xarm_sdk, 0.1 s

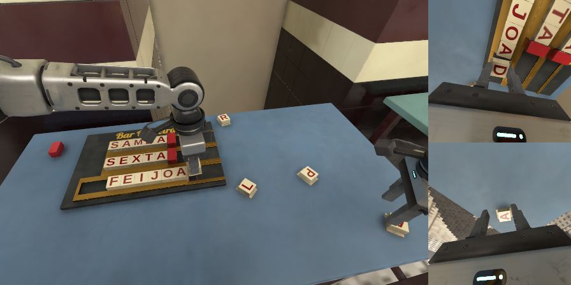R 317 -378 66, 0 0 -100, 91 -41 0, 48. L 436 52 69, -1 0 -100, 97 24 -1, 33. Base. Head 0 46. Camera 120 -1 467, 70 0 -72, 0 -100 0
right.set_servo_cartesian([316.5, -377.6, 65.9, -179.9, -0.1, 65.6])
right.set_gripper_position(369)
left.set_servo_cartesian([435.7, 52.5, 69.3, -179.7, -0.1, 104.1])
left.set_gripper_position(253)
base.move(0.0, 0.0, 0.0)
head.move(0.0, 45.9)

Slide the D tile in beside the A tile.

right.set_servo_cartesian([308.5, -411.6, 65.9, -179.9, -0.1, 63.1])
left.set_servo_cartesian([440.6, 45.5, 55.3, -180.2, 0.0, 100.1])
left.set_gripper_position(168)
